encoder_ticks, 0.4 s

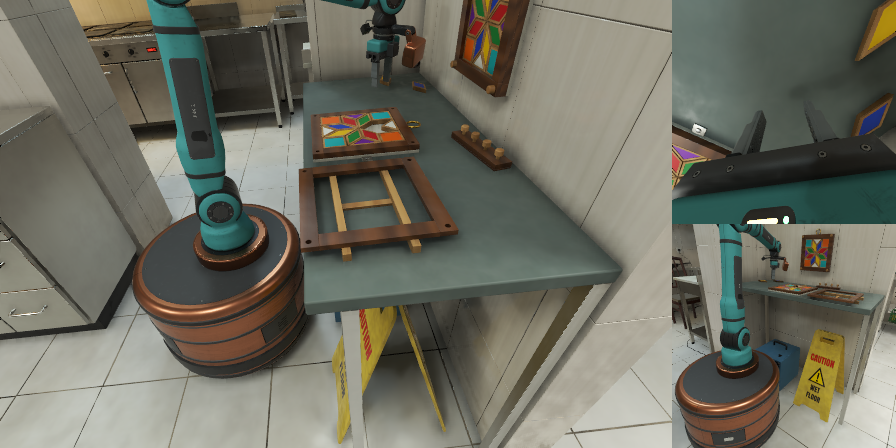R joints -16 1 103 3 77 60, 629 171 916, -5 5 -100, 71 70 0, 54. Camera 396 -921 1232, 4 78 -63, 99 -10 -6
1871,2060,3224,2085,2928,2733,54

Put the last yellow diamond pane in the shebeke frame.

1780,2137,3134,2111,2925,2982,54
